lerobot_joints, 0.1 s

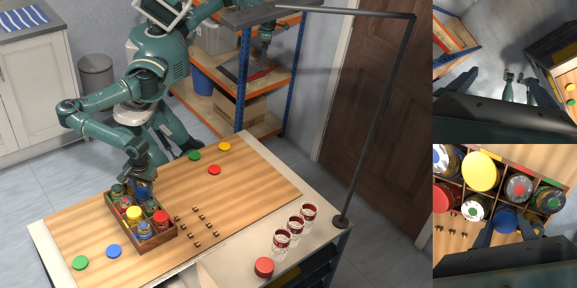R joints 93 134 -95 117 -93 88 -97, 131 -571 110, 1 -1 -100, -98 18 -1, 51. L joints 114 52 -99 98 -74 97 -134, 460 266 252, 0 0 -100, 0 -100 0, 110. Torso joints 331. Base. Camera 558 -1564 1292, -12 74 -67, 98 20 4
{"right_j1.pos": 92.6, "right_j2.pos": 134.1, "right_j3.pos": -94.5, "right_j4.pos": 117.2, "right_j5.pos": -93.1, "right_j6.pos": 88.0, "right_j7.pos": -96.6, "right_grip.pos": 46, "left_j1.pos": 113.8, "left_j2.pos": 52.3, "left_j3.pos": -99.4, "left_j4.pos": 97.9, "left_j5.pos": -74.3, "left_j6.pos": 97.4, "left_j7.pos": -134.4, "left_grip.pos": 100, "t1.pos": 331.0, "forward.pos": 0.0, "left.pos": 0.0, "turn_left.pos": 0.0}

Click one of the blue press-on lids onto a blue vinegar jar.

{"right_j1.pos": 92.9, "right_j2.pos": 133.7, "right_j3.pos": -97.9, "right_j4.pos": 116.2, "right_j5.pos": -94.1, "right_j6.pos": 85.4, "right_j7.pos": -97.0, "right_grip.pos": 36, "left_j1.pos": 114.0, "left_j2.pos": 51.6, "left_j3.pos": -99.3, "left_j4.pos": 97.6, "left_j5.pos": -74.2, "left_j6.pos": 97.7, "left_j7.pos": -134.1, "left_grip.pos": 100, "t1.pos": 329.6, "forward.pos": 0.0, "left.pos": 0.0, "turn_left.pos": 0.0}
